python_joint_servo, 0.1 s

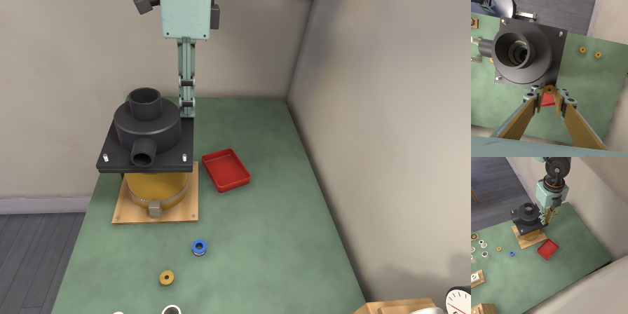R joints 37 50 74 0 58 -130, 779 -557 229, -3 2 -100, 100 6 -3, 26. Torso joints 166. Camera 250 -584 581, 70 -14 -70, -10 -99 9
arm.servo_j([0.639, 0.880, 1.284, -0.001, 1.010, -2.267])
arm.gripper.move(0.026)
torso.move(0.166)

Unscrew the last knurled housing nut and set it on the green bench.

arm.servo_j([0.640, 0.881, 1.282, 0.005, 1.014, -2.647])
arm.gripper.move(0.000)
